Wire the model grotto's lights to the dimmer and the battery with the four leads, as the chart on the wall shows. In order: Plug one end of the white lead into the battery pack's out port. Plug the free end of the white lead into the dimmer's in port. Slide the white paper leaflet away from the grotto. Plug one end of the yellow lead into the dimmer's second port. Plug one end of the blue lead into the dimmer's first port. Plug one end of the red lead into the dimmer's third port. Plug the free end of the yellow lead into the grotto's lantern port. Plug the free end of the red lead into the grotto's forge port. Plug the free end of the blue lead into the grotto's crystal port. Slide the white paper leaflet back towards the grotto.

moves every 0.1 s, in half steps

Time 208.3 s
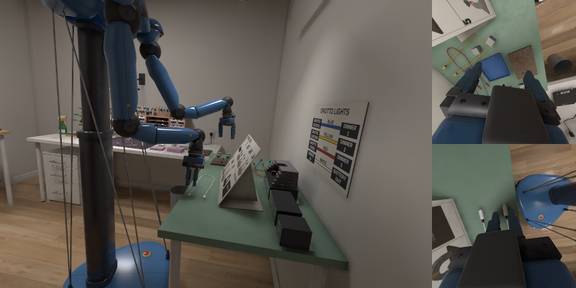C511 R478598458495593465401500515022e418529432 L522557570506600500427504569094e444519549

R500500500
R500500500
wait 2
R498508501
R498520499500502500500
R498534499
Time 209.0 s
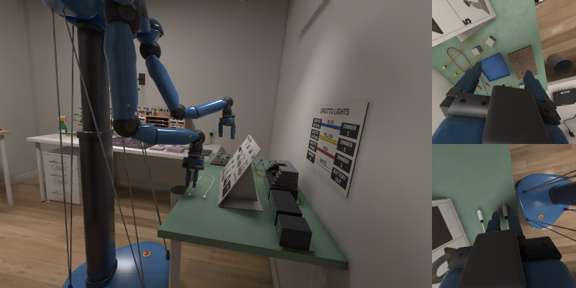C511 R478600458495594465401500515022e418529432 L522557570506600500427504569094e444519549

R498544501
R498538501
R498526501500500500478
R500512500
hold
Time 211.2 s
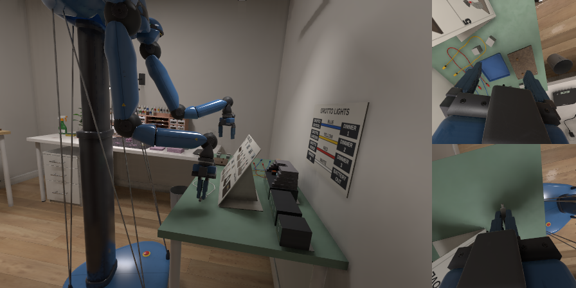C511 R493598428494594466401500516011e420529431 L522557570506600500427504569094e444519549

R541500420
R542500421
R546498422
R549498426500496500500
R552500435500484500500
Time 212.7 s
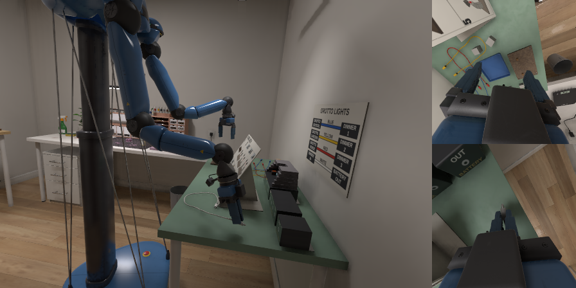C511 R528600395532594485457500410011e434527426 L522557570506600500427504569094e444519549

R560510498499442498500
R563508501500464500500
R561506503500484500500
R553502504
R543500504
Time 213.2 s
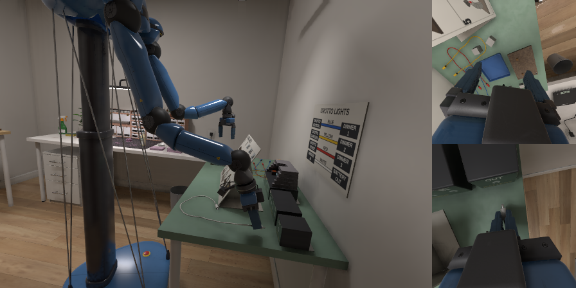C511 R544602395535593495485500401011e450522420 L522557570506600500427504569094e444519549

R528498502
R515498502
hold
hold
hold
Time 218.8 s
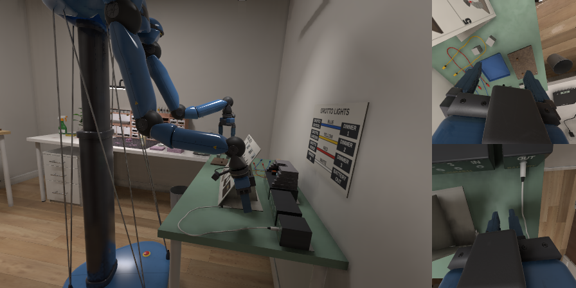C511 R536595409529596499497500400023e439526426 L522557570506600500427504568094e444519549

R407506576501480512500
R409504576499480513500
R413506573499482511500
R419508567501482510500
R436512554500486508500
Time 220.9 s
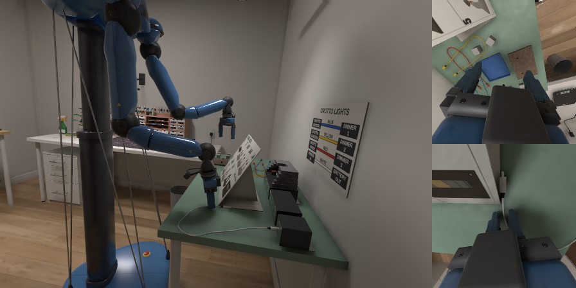C511 R504609436516599502514500401023e417529431 L522557570506600500427504568094e444519549

R500506500
hold
hold
hold
hold
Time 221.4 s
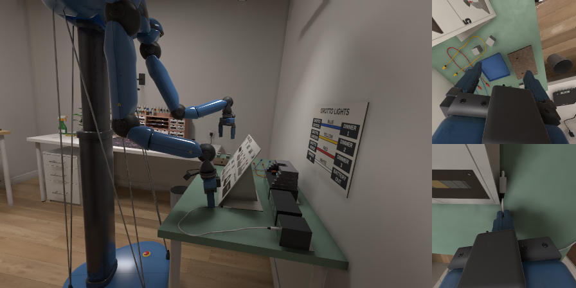C511 R504610436516599502514500401004e417529431 L522557570506600500427504568094e444519549

hold
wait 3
R499498496
R497494490500502500500
R495494476500506500500
R496494464500510500500
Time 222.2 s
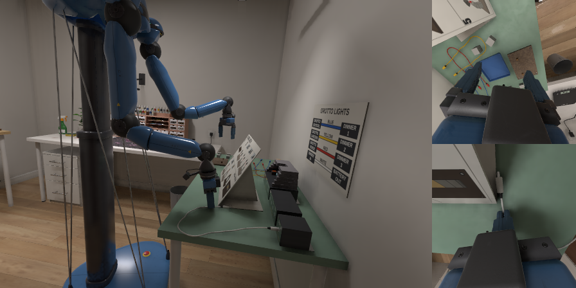C511 R503609433516599502512500401004e417529431 L522557570506600500427504568094e444519549

R500496450500514500500
R506498442500514500500
R516502448498512501500
R520504461498510501500
R514504477
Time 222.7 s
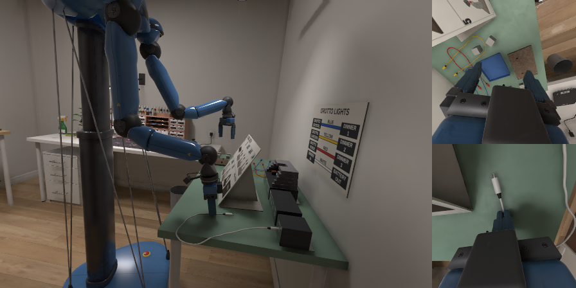C511 R506609420516599500500500400004e420529430 L522557570506600500427504568094e444519549

R505502490499502498519
hold
R500500500
hold
hold
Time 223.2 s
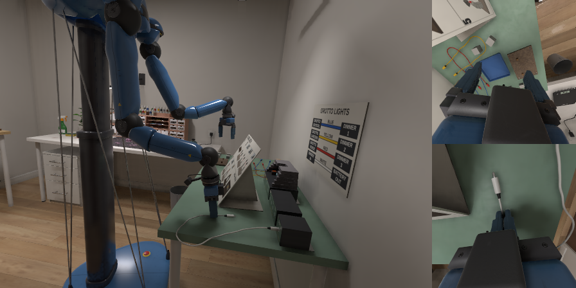C511 R506609419516599500499500400015e421529430 L522557570506600500427504568094e444519549

hold
hold
hold
hold
R500488500
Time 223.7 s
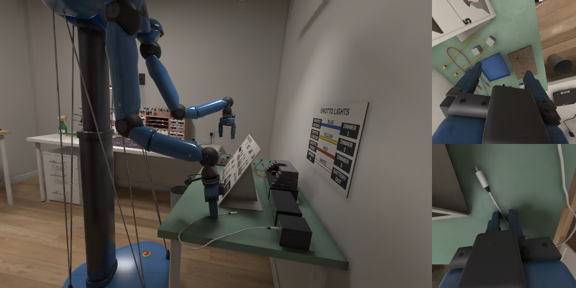C511 R507609419516599500499500400023e421529430 L522557570506600500427504568094e444519549

R506476500499502498500
R524464497500506492500
R542456494500510485500
R555464490499514482500
R564480490498516480500
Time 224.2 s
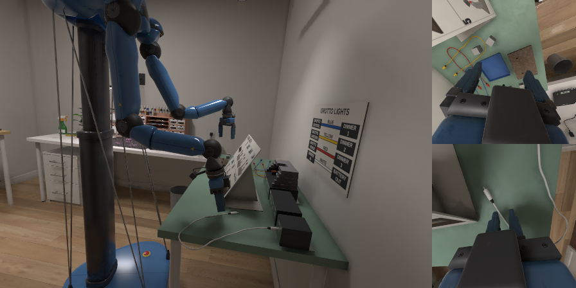C511 R515601417526597498492500400023e422529430 L522557570506600500427504568094e444519549

R552492491499514482500
R532496495499510488500
R514498498
hold
hold
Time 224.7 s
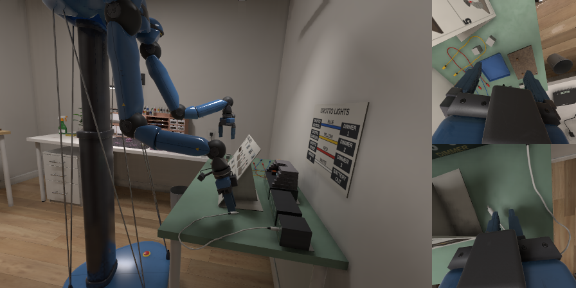C511 R523599416534594495485500401023e425529430 L522557570506600500427504568094e444519549

hold
hold
hold
R501500504500492500500
R503498510500484500500
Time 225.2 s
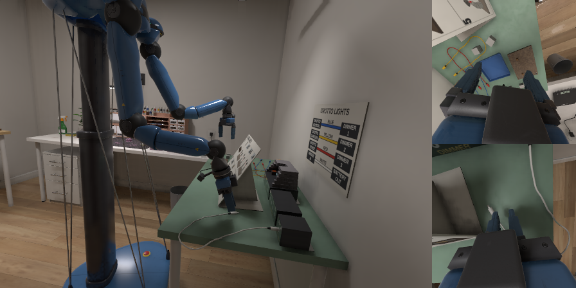C511 R523600417535594496489500401023e425529430 L522557570506600500427504568094e444519549

R505498519500472500500
R508500529500460500500
R507508531500458500500
R505516526500462500500
R505530517500474500500
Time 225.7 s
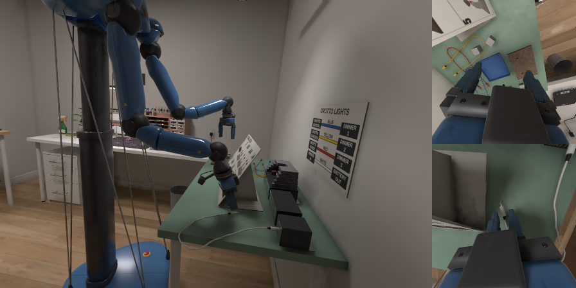C511 R525601423534594507520500402023e427529429 L522557570506600500427504568094e444519549

R502540508500488500500
R499536504
R498522501502498499478
R500510500
R500502500499500498500
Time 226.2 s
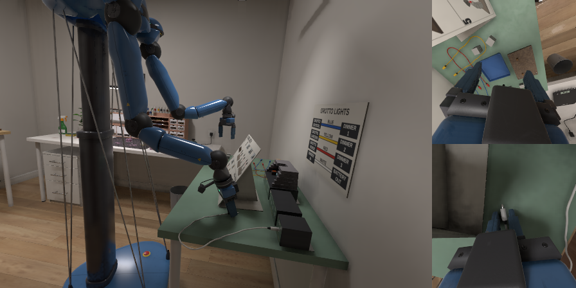C511 R525609425534594509526500403023e430528429 L522557570506600500427504568094e444519549

hold
hold
hold
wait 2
R499494498
R500484494
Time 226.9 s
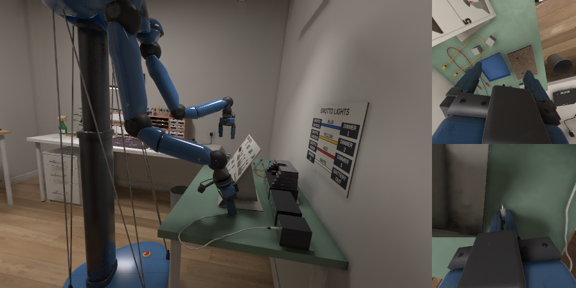C511 R525609424534594509526500403011e430528429 L522557570506600500427504568094e444519549

R501472489
R504462486500502500500
R514466477500508500500
R524478468500514500500
R534490467500520500500
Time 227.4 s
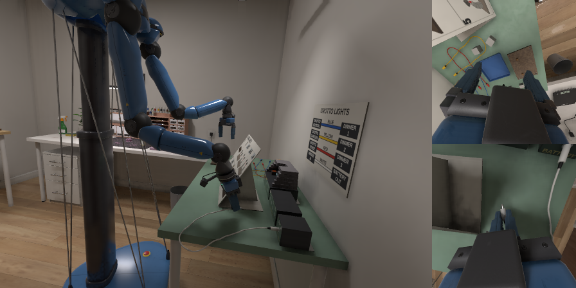C511 R528601419535593507520500402011e431528428 L522557570506600500427504568094e444519549

R542496471500526500500
R545498477500528500500
R547500482500528500500
R549498488500526500500
R550498492500524500500
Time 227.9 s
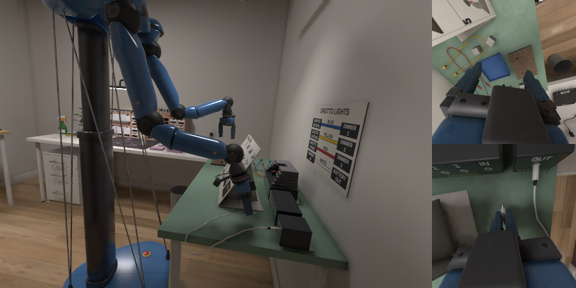C511 R540601413535594499495500400011e443525426 L522557570506600500427504568094e444519549

R552500500500520500500
R550504509500512500500
R546506516499506498500
R537506521
R523504521
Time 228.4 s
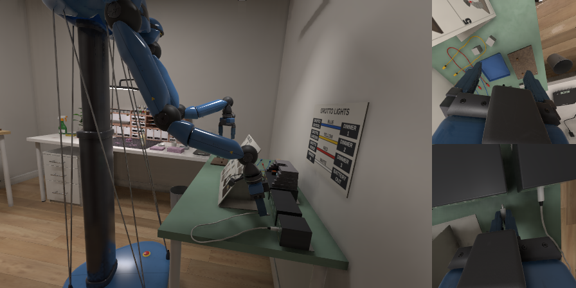C511 R553602416535593495485500401011e458519426 L522557570506600500427504568094e444519549

R513502515
R504500507
R501498502500500500500
hold
hold
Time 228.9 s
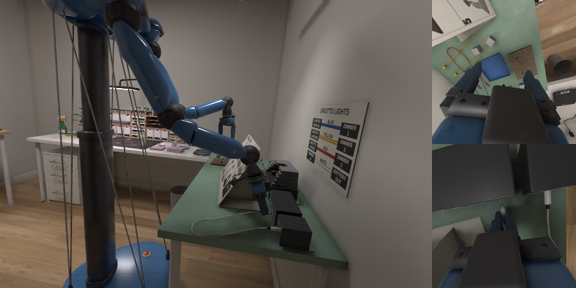C511 R555602418535593495485500401011e460518427 L522557570506600500427504568094e444519549

hold
R502500501
R505500503
R506500500
R508500500
R510498499
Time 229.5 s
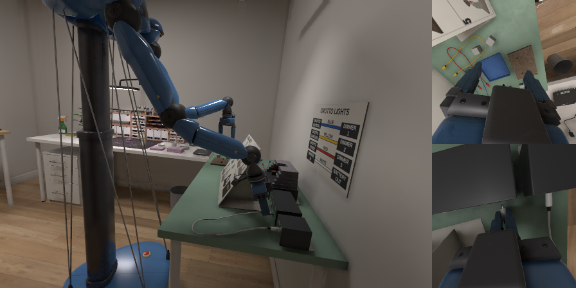C511 R557603418535593495485500401011e462517427 L522557570506600500427504568094e444519549

R510498499
R510500497
R510500499
R512500499
R516500498
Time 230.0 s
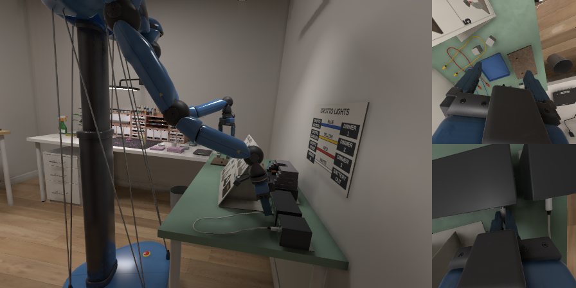C511 R558603418535594495485500401011e466515427 L522557570506600500427504568094e444519549

R518500497
R520500496
R522498496
R522498496
R522498496
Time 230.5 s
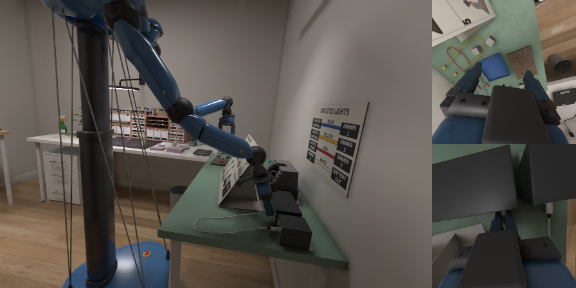C511 R560603418533594495485500401011e469512426 L522557570506600500427504568094e444519549

hold
hold
hold
R508498500
R496498501
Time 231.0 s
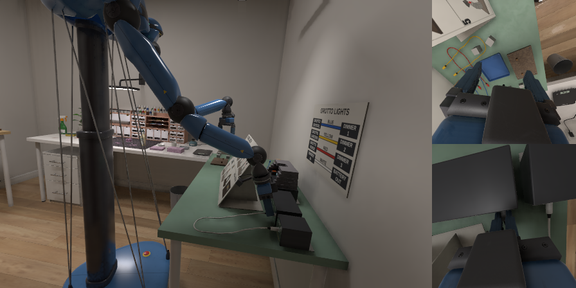C511 R560603418534594495485500401011e469512426 L522557570506600500427504568094e444519549

R494498502
hold
hold
R496498501500500500514
R496498501500500500511
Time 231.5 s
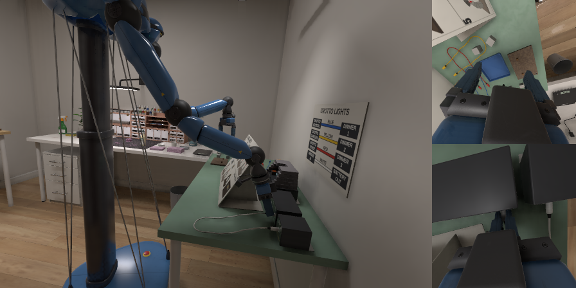C511 R560603418535593495485500401011e467514427 L522557570506600500427504568094e444519549

hold
hold
hold
R498498501
R498498501 L499500498500498500460
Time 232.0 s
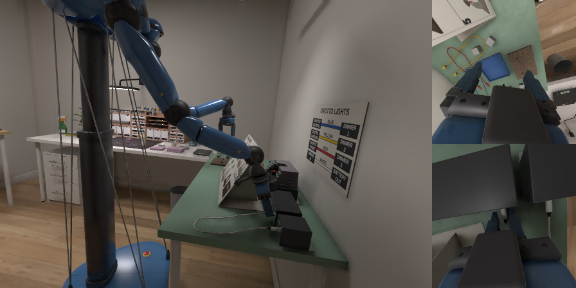C511 R559602418535593495485500401024e466515427 L522557570506600500427504568094e444519549

R498488499 L503496495498492499500
R496472495 L505490488493482496500
R493446481 L508480477483466492500
R486424465501504502500 L510472468475450493500
R481412441502508501500 L510464462469440492500
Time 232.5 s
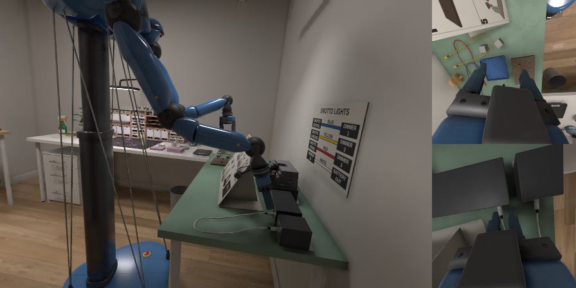C511 R558594415535593495484500401022e459518426 L524555566510599493415513552075e444519549

R478412429503510503500 L513458457465434493500
R471418450503510503500 L510454454462434498500
R468424482503510503500 L508450454459434503500
R472444504503508503500 L506448457456436506500
R482464511501506502500 L503448460457440510500
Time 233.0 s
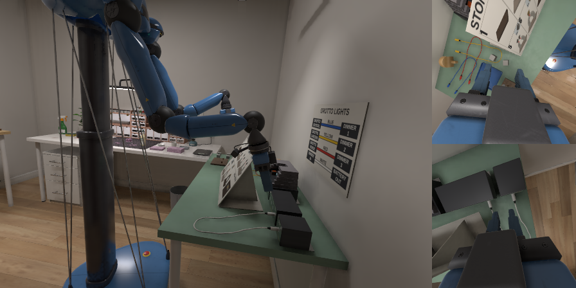C511 R550571404533594495475503403022e453521423 L527541553525591467404520480054e442520550

R490484509 L498450463460448512500
L497456468464456512500
L497468476472470510500
R501500498 L498480484483482507500
L498490492493492504500
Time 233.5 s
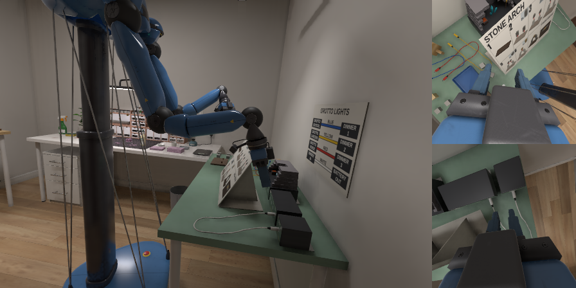C511 R549569405532594494474503404022e452522424 L526530545531582453417500445054e441521550

hold
hold
hold
B500502498
B500507491
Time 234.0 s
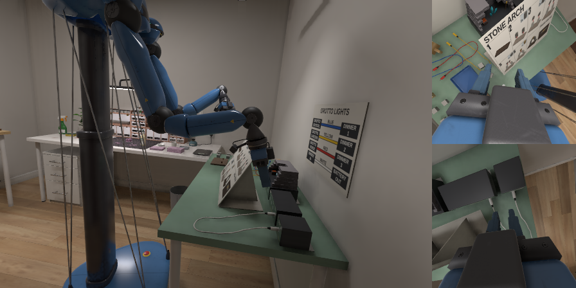C511 R549569405532595494474503404022e452522424 L526530545531582452417499444054e441520551

B501514482
B502521473
B503528464
B503535455
B504541448
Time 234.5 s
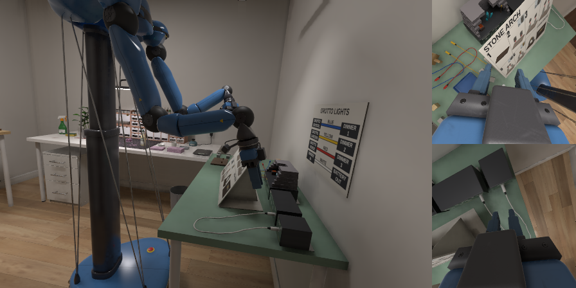C511 R539569400531595490463503407022e445522430 L532530541525582449411499454054e449520557

B505547440
B506551434
B507555429
B507557426
B508560422
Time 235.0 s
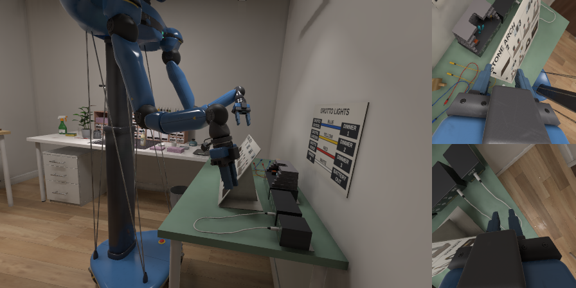C511 R515568394528594483440503420022e432522447 L545530532512582444402499478054e468520568

B508561420
B508562420
B508562420
B508561421
B507557425
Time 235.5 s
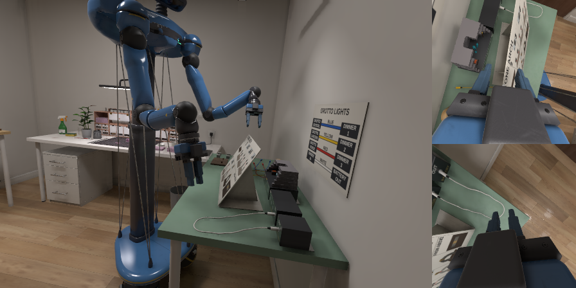C511 R489568394522594476421503439022e422522470 L555530519496582443400499506054e494520575

B506554429
B506551434
B505547440
B504541446
B503535454
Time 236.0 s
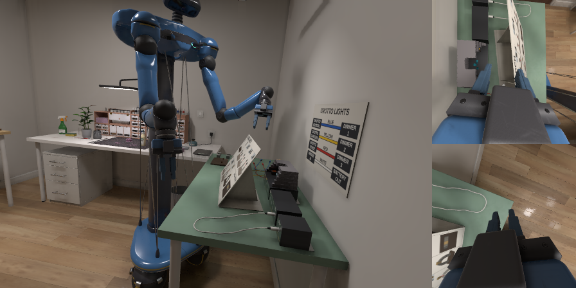C511 R464568401514594471407502463022e420522490 L562530504481582446405499533054e515520574

B503529463
B502522472
B501515481
B500508490
hold
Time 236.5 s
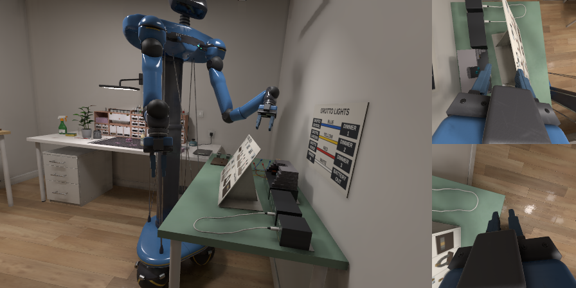C511 R456568405511595469404502472022e421522497 L563530498475582448409499542054e523520573

hold
hold
hold
hold
L502502501501498502500
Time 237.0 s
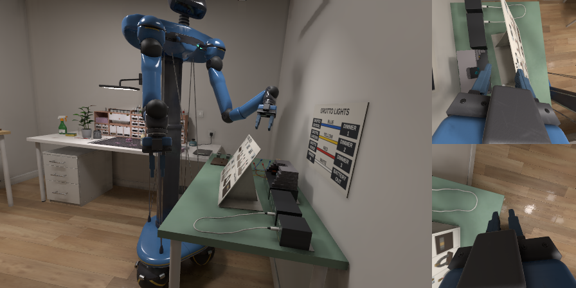C511 R455569405511595469404503472022e421522497 L563530497476582449409499542054e523520573

L498504501503494510500
L491510498507486519500
L482518497516474535500
L476526496523464550500
L474532495523464550500
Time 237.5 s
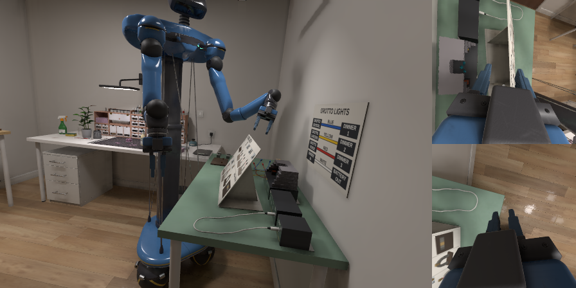C511 R455568405511595469404503472022e421522497 L560533497466581451406477526054e524520572

L475532493520470542500
L481524493514482527500
L488514495506492513500
hold
L498500499
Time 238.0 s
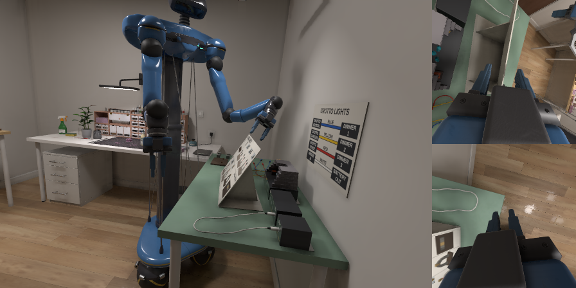C511 R456569405511595469404503472022e421522497 L555540495454576454414449504054e524520572

hold
hold
hold
L498504499
L495510495
L487518489
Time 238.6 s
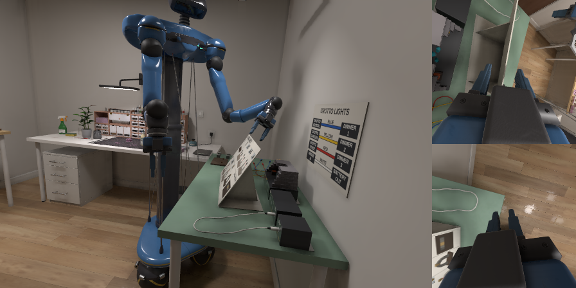C511 R456569405511595469404503472022e421522497 L555541495454576454414450504054e524520572

L479526485
L474534480
L473538479
L475534478
L479530483
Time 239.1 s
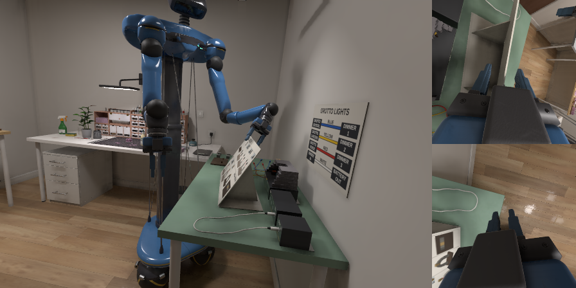C511 R455569405511595469404503472022e421522497 L549549490454576454414450504054e520521571

L484520488
L492512494500500500460
L497504497500500500460
L498500499500500500460
hold
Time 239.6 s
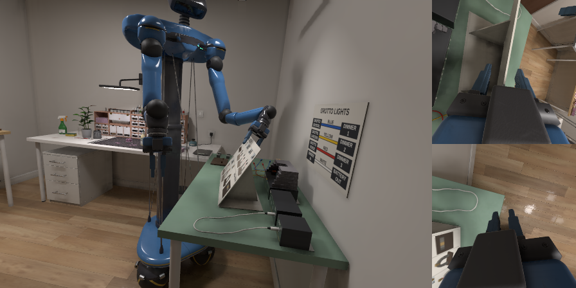C511 R456569405511595469404503472022e421522497 L546553487454576454414450504052e518522571

L501500502500500500460
L501500502500500500463
hold
hold
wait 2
L500496500
